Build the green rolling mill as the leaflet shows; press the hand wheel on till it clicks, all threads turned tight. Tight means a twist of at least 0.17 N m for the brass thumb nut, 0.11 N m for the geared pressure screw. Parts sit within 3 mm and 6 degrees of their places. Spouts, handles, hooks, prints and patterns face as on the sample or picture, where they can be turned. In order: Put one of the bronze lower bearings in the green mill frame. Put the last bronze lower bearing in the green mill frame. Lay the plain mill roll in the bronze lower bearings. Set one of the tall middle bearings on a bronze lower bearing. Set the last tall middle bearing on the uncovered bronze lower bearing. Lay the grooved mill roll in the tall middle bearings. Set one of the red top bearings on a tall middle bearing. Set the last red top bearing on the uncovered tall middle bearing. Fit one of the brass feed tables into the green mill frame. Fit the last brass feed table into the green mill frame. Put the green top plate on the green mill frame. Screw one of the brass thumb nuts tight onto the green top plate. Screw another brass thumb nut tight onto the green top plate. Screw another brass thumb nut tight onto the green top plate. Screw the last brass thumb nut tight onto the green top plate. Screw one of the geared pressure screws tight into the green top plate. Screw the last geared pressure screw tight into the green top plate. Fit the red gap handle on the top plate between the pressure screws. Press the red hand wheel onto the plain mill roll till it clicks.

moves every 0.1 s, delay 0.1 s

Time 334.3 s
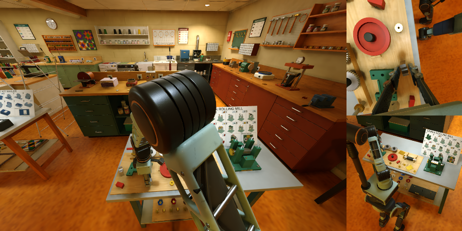C533 R469658335500600500514500401032e501522284

R500502500
hold
R500500500500500500479
hold
hold
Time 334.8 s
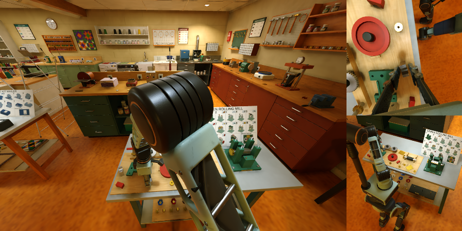C533 R469659335500600500514500401032e501523285

hold
hold
hold
hold
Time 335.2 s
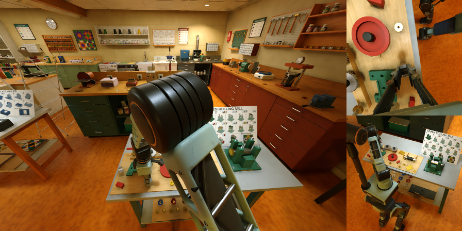C533 R469659335500600500514500401020e501523285

hold
R501494500
R503488500
R511480503500497500500
R521475506500494500500
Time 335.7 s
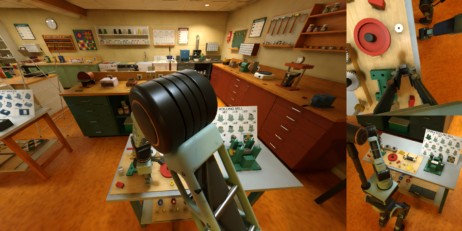C533 R470656335500600500514500401020e502522284

R534476509500491500500
R544483511500488500500
R548486514500487500500
R549486514499487499500
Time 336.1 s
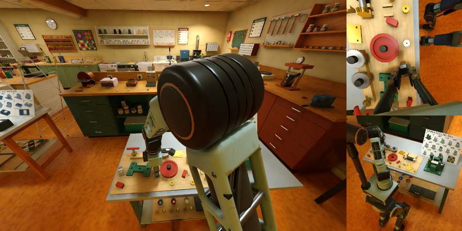C533 R483647338499600500527501404020e513516281

R548485513500487499500
R549485513500487499500
R550486513500487499500
R548486514500487500500
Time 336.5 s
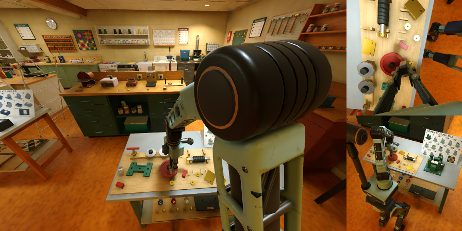C533 R503641343499600500544500410020e523513279

R549485513500486500500
R548485513500487499500
R548486514500487499500
R549486514500487499500
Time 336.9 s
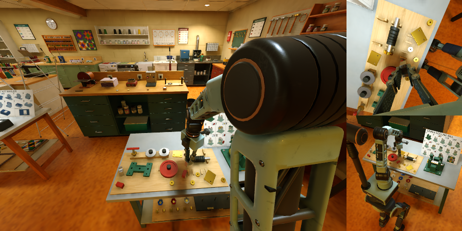C533 R527634350499600499563500422020e530512279

R548486513501487499500
R548485513501486499500
R548486513500487500500
R548486514500487500500
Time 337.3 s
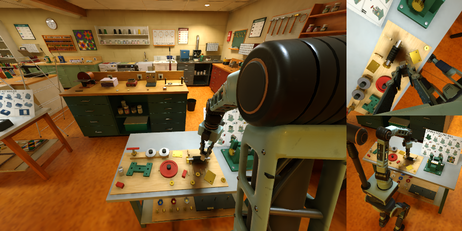C533 R549628356500600500577500437020e535513281

R549486514500487499500
R549486513500487499500e509507515
R549485513500487499500
R549485514501486499500
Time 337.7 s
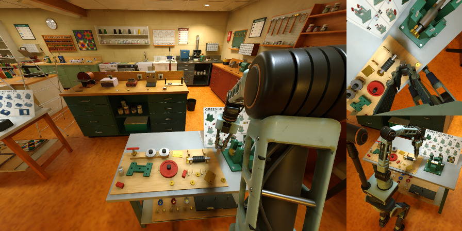C533 R567623361499600499587500451020e541515288

R548486513501486499500
R548488513500487499500
R550489514500487499500
R549491514501487500500
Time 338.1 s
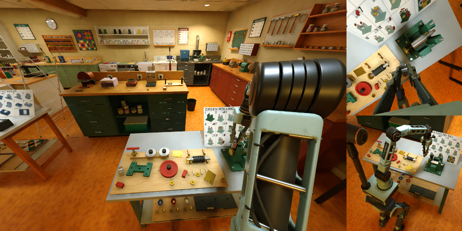C533 R592615367500600499596500473020e549520296

R551492514501486500500
R551495513500486499500
R548497513500487499500
R542500512501489499500
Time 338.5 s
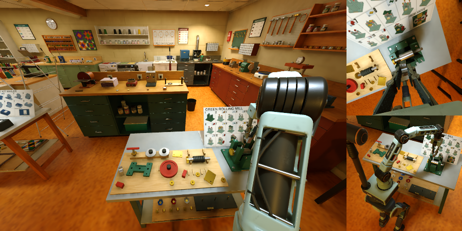C533 R614613373500600498600500493020e561529305

R531508509501492499500
R519516505501495500500
R508517502
R502514501
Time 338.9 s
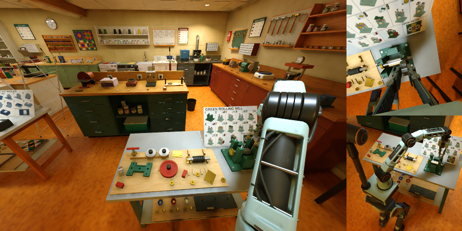C533 R628616376500600498600500506020e571538310

R500507500500500499500
hold
R499499500
hold
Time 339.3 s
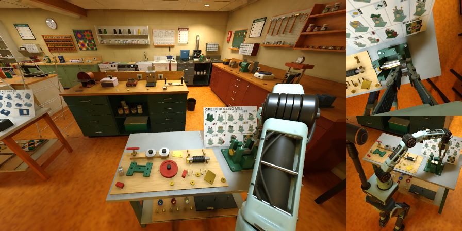C533 R629620377500600499600500506020e571539311

hold
hold
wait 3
R500502499
R500505499
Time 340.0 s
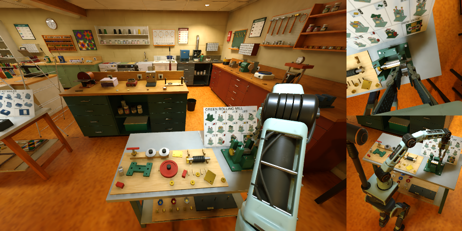C533 R628620377500600499600500506020e571539311

R500506499501499500500
R500506500
R500505500500500500500
R500506500
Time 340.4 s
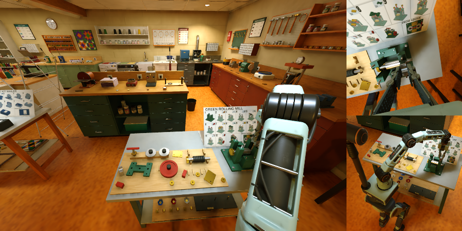C533 R628623377500600500600500507020e571538311

R500511501
R500517501
R500521501
R500524501
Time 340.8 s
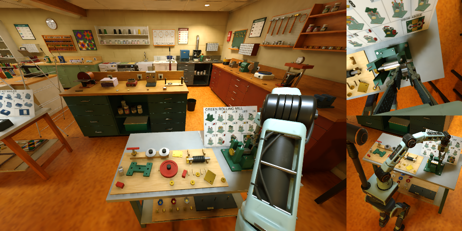C533 R628629376500600499600500507020e572540312

R500523501
R500521501
R500515501
R500508501
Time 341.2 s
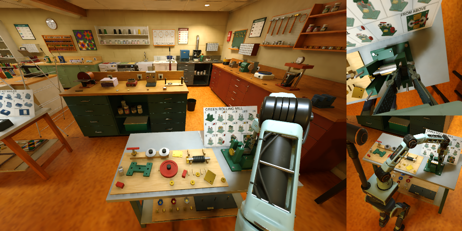C533 R628638376500600499600500507020e573542314

R500503501
hold
hold
R500500501500500500500
hold
hold
hold
R500500500
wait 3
